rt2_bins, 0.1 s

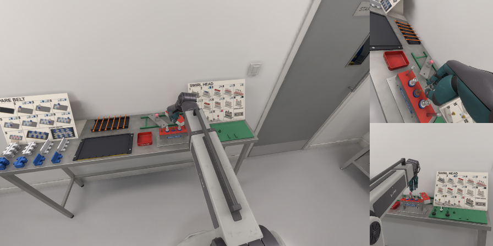R 711 80 177, 0 0 -100, 91 42 0, 7, tips 15 38 122, 21 62 123, 4 58 123, -12 55 120, -28 56 107. Base. Head -12 43. Camera 35 154 786, 72 -15 -68, -21 -98 0

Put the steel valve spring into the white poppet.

0 129 114 131 127 127 122 255 128 128 128 128 128 128 128 128 128 128 128 128 128 128 128 128 128 128 128 128
